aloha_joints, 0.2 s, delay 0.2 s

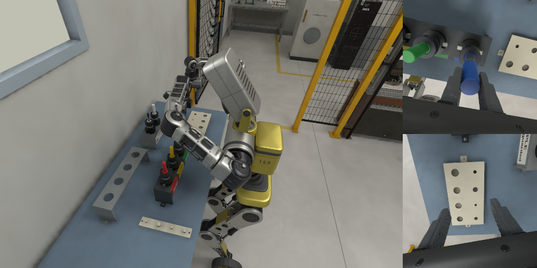R joints 144 72 -124 111 -69 101 117, 360 -347 281, 0 0 -100, 99 17 0, 62. L joints 113 -14 -90 70 -67 93 -96, 353 -155 268, 0 0 -100, -2 -100 0, 25. Torso joints 392. Base. Camera 84 749 980, 14 -74 -66, -98 -21 3
[1.973, -0.252, -1.564, 1.225, -1.173, 1.618, -1.673, 0.23, 2.511, 1.253, -2.163, 1.942, -1.212, 1.769, 2.045, 0.56, 0.392, 0.000, 0.000, 0.000]

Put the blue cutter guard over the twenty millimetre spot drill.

[1.909, -0.248, -1.616, 1.280, -1.221, 1.548, -1.645, 0.13, 2.511, 1.253, -2.163, 1.942, -1.212, 1.769, 2.045, 0.56, 0.392, 0.000, 0.000, 0.000]
